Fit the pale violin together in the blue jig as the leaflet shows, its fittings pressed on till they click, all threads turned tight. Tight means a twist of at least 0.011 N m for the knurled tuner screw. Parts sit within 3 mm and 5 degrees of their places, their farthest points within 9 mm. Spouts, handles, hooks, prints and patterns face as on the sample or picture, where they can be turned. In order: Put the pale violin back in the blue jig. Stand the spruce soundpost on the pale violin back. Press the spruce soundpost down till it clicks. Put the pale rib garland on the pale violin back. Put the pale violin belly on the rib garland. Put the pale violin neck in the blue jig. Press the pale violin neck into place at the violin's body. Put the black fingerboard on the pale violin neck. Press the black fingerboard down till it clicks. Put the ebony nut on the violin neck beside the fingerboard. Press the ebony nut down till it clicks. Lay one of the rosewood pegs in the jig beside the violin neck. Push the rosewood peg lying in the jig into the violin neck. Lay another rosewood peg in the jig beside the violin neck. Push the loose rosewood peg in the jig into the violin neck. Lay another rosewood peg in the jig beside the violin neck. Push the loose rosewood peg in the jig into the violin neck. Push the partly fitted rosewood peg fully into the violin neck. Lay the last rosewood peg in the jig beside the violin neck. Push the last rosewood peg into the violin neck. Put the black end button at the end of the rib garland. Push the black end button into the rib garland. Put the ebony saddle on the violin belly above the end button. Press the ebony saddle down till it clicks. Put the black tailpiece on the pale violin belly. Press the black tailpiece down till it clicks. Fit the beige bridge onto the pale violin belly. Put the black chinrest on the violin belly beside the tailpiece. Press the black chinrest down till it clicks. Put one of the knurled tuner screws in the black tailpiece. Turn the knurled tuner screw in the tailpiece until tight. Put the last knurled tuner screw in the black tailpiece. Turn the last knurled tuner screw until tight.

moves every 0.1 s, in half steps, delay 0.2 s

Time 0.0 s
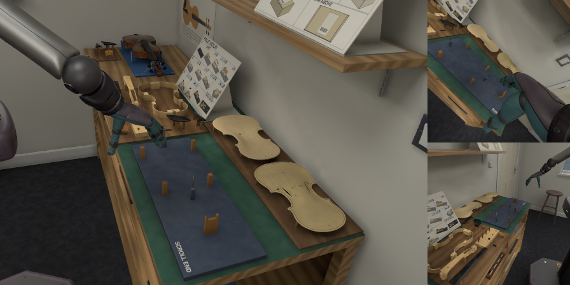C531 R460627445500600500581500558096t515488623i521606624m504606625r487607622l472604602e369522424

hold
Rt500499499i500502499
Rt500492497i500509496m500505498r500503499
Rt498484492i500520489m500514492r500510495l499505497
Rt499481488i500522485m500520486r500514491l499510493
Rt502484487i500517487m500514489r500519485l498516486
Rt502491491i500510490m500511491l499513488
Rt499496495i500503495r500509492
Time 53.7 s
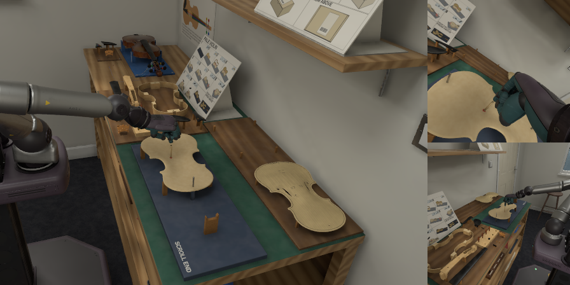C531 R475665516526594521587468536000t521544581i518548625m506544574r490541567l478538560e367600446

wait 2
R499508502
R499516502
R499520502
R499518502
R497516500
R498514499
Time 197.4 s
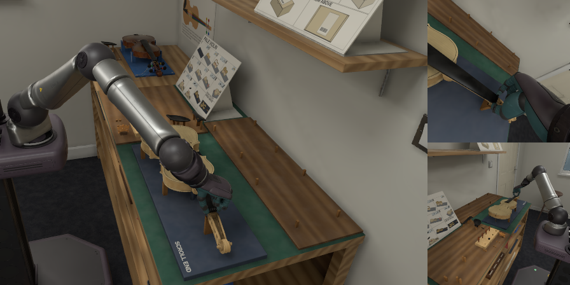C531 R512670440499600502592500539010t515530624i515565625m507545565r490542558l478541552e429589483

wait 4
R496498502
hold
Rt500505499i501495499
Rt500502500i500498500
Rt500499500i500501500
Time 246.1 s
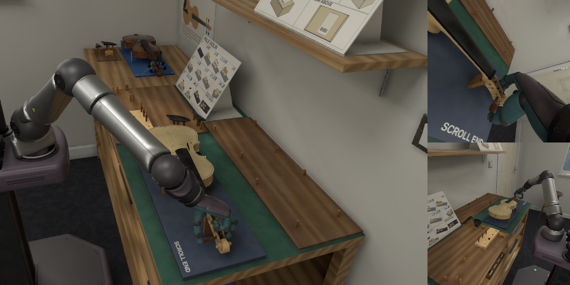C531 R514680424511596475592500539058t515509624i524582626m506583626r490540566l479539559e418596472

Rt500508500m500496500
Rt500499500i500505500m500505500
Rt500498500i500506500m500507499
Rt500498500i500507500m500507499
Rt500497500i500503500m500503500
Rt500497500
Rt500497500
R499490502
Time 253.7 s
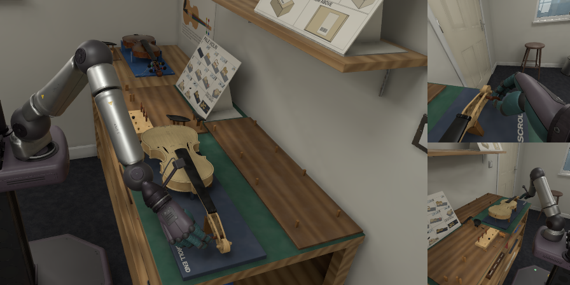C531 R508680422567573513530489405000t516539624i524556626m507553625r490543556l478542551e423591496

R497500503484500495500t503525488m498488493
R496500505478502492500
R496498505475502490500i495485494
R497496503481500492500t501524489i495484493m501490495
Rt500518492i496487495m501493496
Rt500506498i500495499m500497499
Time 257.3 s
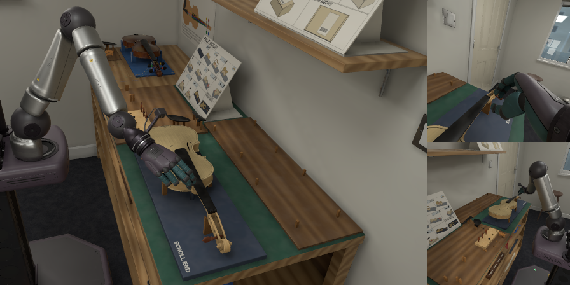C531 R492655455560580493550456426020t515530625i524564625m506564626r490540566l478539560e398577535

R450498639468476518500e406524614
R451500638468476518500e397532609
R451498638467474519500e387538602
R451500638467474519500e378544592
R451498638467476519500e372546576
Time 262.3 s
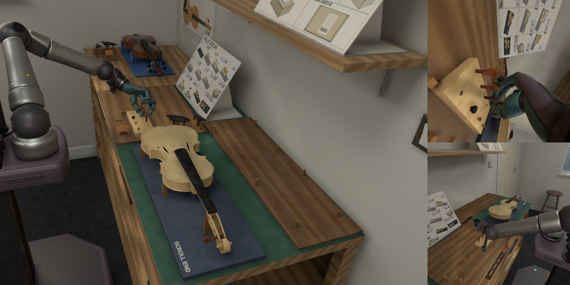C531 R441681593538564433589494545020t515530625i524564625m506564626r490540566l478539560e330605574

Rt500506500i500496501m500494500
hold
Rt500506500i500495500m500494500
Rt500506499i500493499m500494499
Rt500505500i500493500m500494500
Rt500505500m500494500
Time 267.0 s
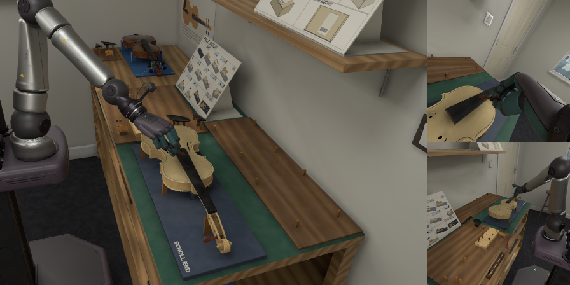C531 R481652477543590496568465436001t515539624i524556626m505554625r490543556l478542551e373569531

R518498433518514491500
R517500437516514493500t501518493i498488495
R517500437516512493500
R517502437516512493500
R517502437516512493500
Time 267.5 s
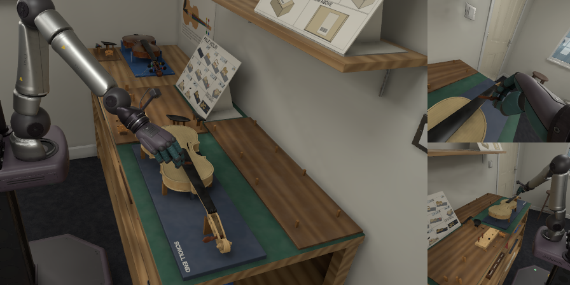C531 R486652464548588503560470426001t515539624i524555625m505554625r490543556l478542551e379568518

R517502437516512493500
R516504439516512493500
R519516428519514492500
R524530416523518490500
R527548406524520489500
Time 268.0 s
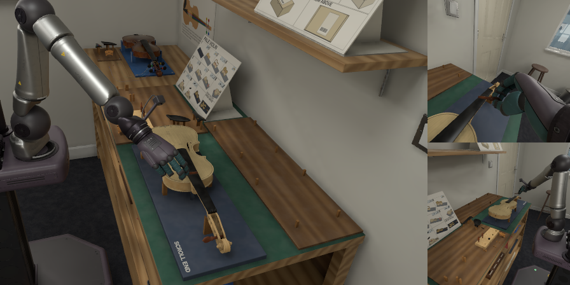C531 R490653452552585509552476418001t515539624i524555625m505554625r490543556l478542551e383569506

R529572403527520489500
R527588406524520489500e574544411
R522596418523518490500e572548420
R518588433518514491500e565548435
R512570450513510493500e549540449
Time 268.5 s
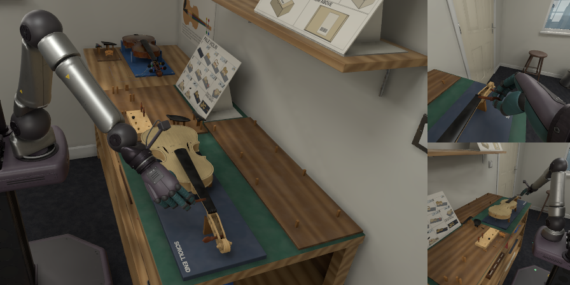C531 R496667434560579515540488409001t515539624i524555625m505554625r490543556l478542551e396575488

R508548465508508496500
R503526480
hold
hold
hold
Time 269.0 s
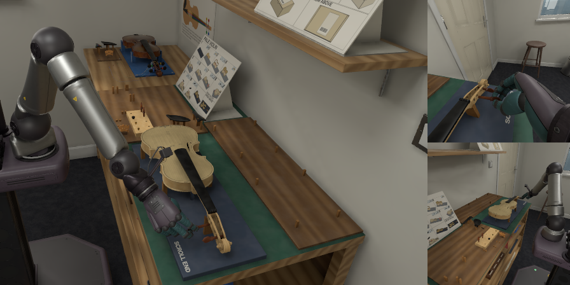C531 R498676427563576517535492406001t515539624i524555625m505554625r490543556l478542551e403581481

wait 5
R497498503
R496498505
hold
hold
Rt503518493i497488495
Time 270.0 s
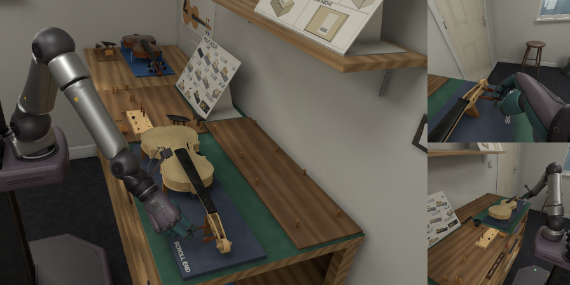C531 R498677427563576517534492406001t515539624i524555625m505554625r490543556l478542551e403581482

hold
hold
R500500503502504494500
R503500505502508491500
R503500505502508491500
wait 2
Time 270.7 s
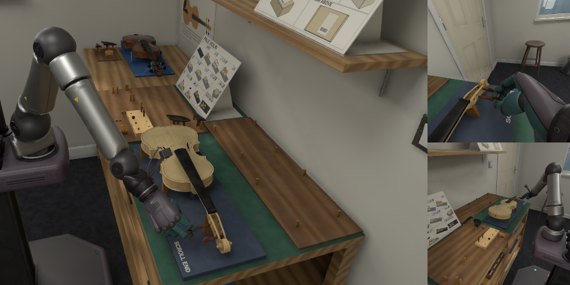C531 R499677427565574516532492406001t515539624i524555625m505554625r490543556l478542551e405581484

hold
hold
R500498500497502500500
R502498501
R505498504497502500500
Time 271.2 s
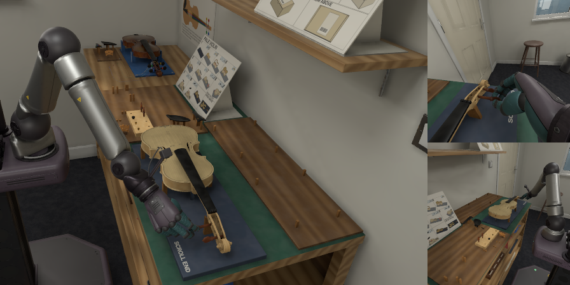C531 R499677427566573515530492405001t515539624i524555625m505554625r490543556l478542551e406581485

R505498504
R505498504
R505498504
R506498505
R508498506
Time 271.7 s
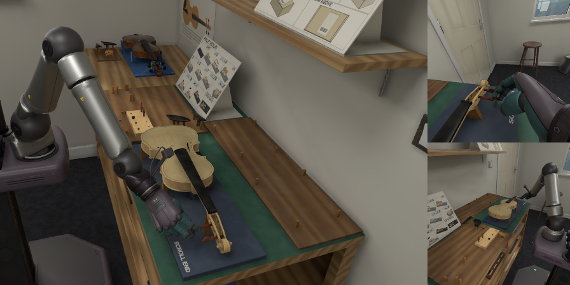C531 R500677428566574513529491405000t514539624i524555625m505554625r490543556l478542551e407582487

hold
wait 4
R503500503
R500500503t504514495i497491496m500494497
Rt501505499i499497499m500498499
Rt500499500i500501500m500501500
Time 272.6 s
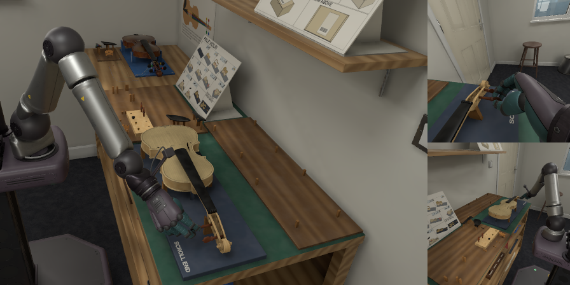C531 R500677428566574513529491405001t514539624i524555625m505554625r490543556l478542551e408582487

R500498503t500497500i501503500m500503500
Rt500496500i501505500m500505500
Rt501493500i500507500m500508500r500498504l500498504
Rt501495500m501506500r500499503l500499503
Ri499503500m501503500r500498506l501498505
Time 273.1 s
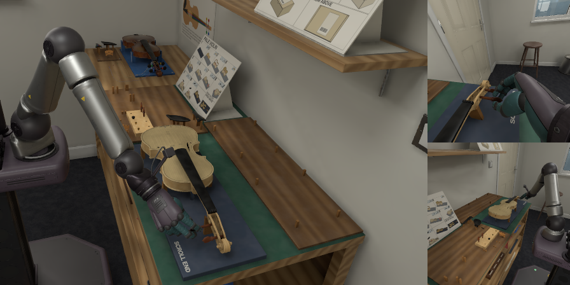C531 R500677428566574513529491405012t514533624i524560625m505560625r490542557l478541551e408582487

Rt501500500r500500504
Rr500500504l500500502
R496498499t500496500i500504500m500504500r500500502l500500502
R488490498t500496500r500500502
R483478496t500494500i500505500m500505500r500500502l500500502
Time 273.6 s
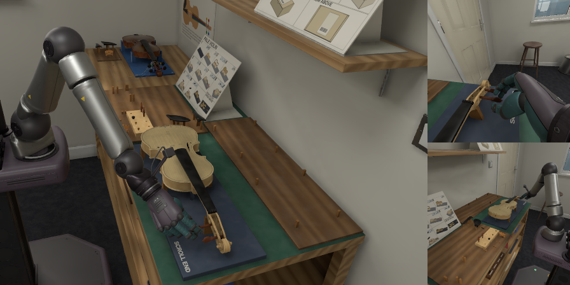C531 R500677428566574513529491405019t515530624i524564625m506564625r490541563l478540557e408582487

R477456497499498502500t500484500i500515500m500515500
R477442497497496500500t500474500i500526500m500526500r500499501l501500501
R484446497493486505500t501469500i500529501m500532500r500499501
R494460501488472508500t500478499l501500501
R504478501484462510500i500510499
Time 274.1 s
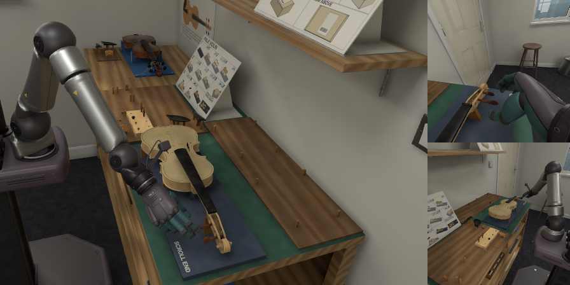C531 R497669427565574514532490406076t515502625i524593627m506592626r490540566l479539559e400578486

R510488500481458511500t500497499
R512494502481456511500
R513496503480456512500
R513494503480456509500
R513490503478456508500e409602345
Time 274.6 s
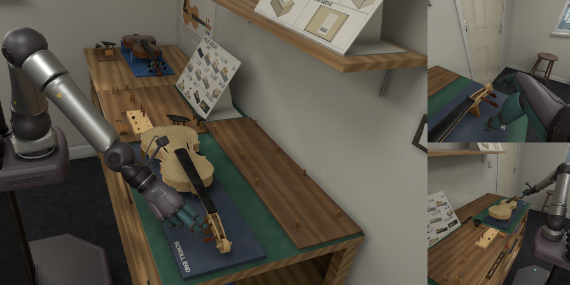C531 R498668428553582521558484420096t515491624i524603625m506603625r490540566l479540560e386582466

R513486500478456508500e417622351
R511484499481456508500e436630369
R513486500481456508500e460624396
R512490504481456511500e481614421
R512494507480454509500e499602440
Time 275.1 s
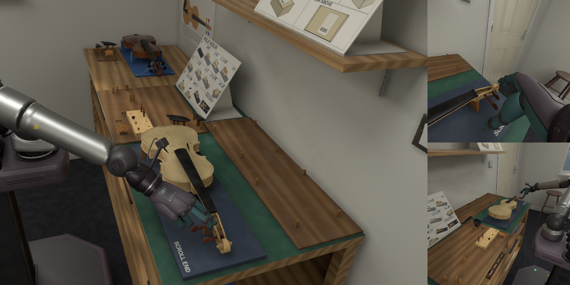C531 R501667428540589523580479443096t515491624i524603625m506603625r490540566l479540560e372603439

R512498507481454511500e514590454
R512500507481454511500e525578466
R514500508480454512500e533568475
R514500508480456512500
R514498508480456512500
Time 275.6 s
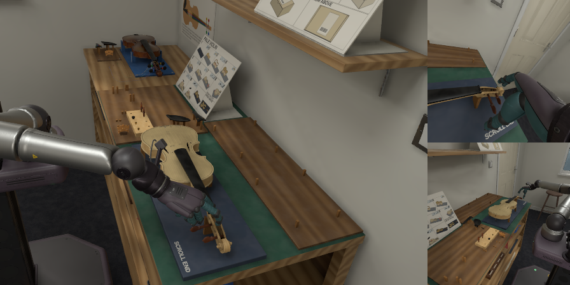C531 R503667429526594521594480474096t515491624i524603625m506603625r490540566l479540560e375621430

R514500508480456512500
R514498508478454511500
R512500507481456511500
R512498507481456511500
R512500507480456512500
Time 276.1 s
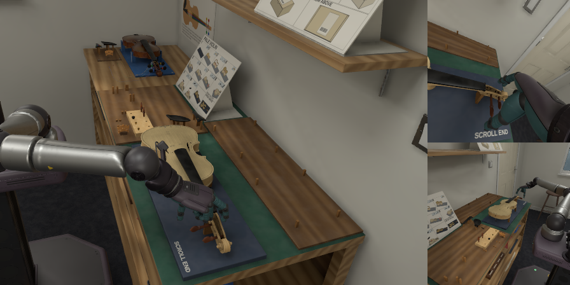C531 R505668430512598514599487506096t515491624i524603625m506603625r490540566l479540560e384628429

R512500510480456512500
R511500509481460511500
R509498508484466507500
R506498505489476507500
Re522510508
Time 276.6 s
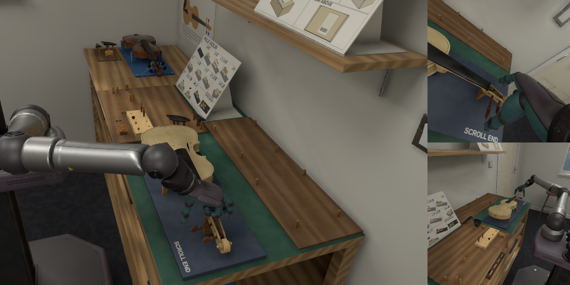C531 R507668431502600503594497535096t515491624i524603625m506603625r490540566l479540560e395629432

hold
hold
hold
hold
R497508500500500497500
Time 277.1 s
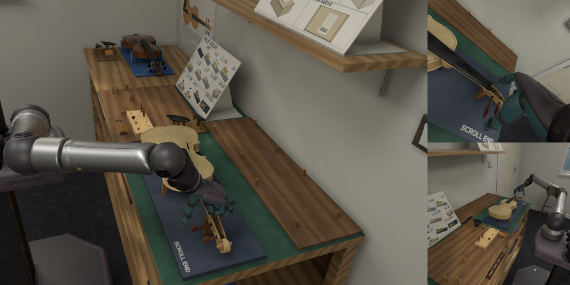C531 R508668431500600500592500540096t515491624i524603625m506603625r490540566l479540560e398630433

R497518500
R494528501
R494534501
R494534501500500497500
R496530499
R496522502
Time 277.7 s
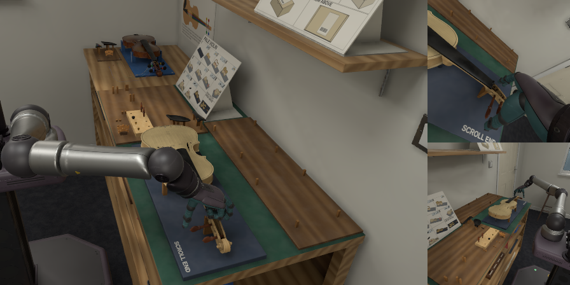C531 R508673431501600500592499540096t515491624i524603625m506603625r490540566l479540560e397633432

hold
hold
Rt500503501i500497500m500497500
Rt500510502i500497501r500500499l500500499
Rt500505501i500497500m500496500r499500500l500499500
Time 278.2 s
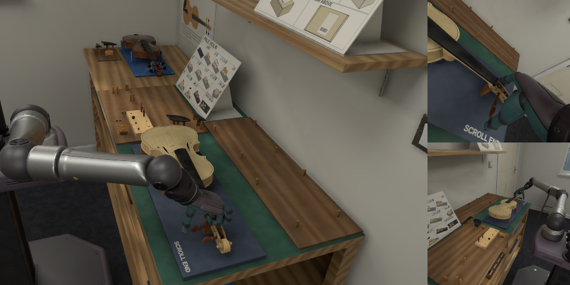C531 R507676431502600500592498540096t515491624i524603625m506603625r490540566l479540560e396634431

Rt500510501i500495501m500496500r500500499
Rt501525501i499486502m500487500r500500497l500500498
Rt502543497i499479502m500479499l501500497
Rt502536497i499481501m500484499r500500497
Rt502540495i499479501m500481498r500500497l501501497
